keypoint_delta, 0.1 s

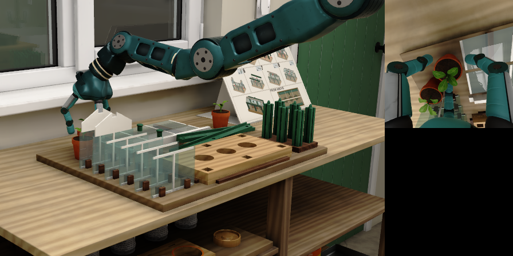R -255 414 1525, -12 99 7, 99 12 2, 71, tips 0 -44 153, 38 22 153, -38 22 153. Base. Camera 1380, 1 25 97, 100 -3 0

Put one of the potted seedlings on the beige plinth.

R500500500510501500490499500t500505500i495497500m505497500
